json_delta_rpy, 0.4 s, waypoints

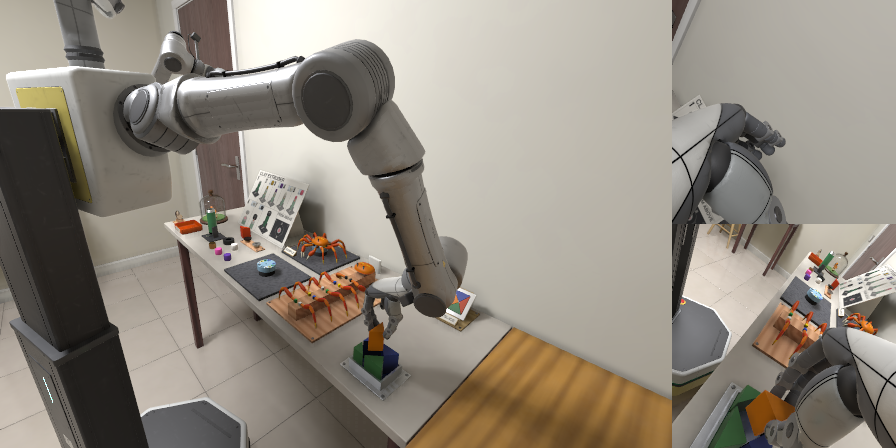R 229 -626 114, 0 3 -100, 33 94 3, 20, tips 16 32 134, 26 67 136, 7 69 135, -11 47 60. L 573 70 633, 46 -84 -29, -79 -53 31, 104, tips 9 10 133, 25 -112 135, 6 -113 135, -11 -113 131. Base. Camera -318 -827 570, 81 47 -35, 51 -86 2

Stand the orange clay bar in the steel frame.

{"right": {"position": {"x": -1.0, "y": -0.9, "z": -2.2}, "rotation": {"roll": -0.3, "pitch": -0.3, "yaw": -0.8}, "grip": 0.05, "thumb": {"thumb_x": 0.8, "thumb_y": 10.5, "thumb_z": -2.9}, "index": {"index_x": -0.9, "index_y": -5.8, "index_z": -1.6}, "middle": {"middle_x": -0.3, "middle_y": -3.8, "middle_z": -1.0}, "ring": {"ring_x": 0.0, "ring_y": -0.6, "ring_z": 0.4}}, "left": {"position": {"x": 0.4, "y": -0.6, "z": 0.0}, "thumb": {"thumb_x": 0.0, "thumb_y": -0.1, "thumb_z": 0.0}}, "base": {"forward": -0.2, "left": -0.1, "turn_left": 0.0}}
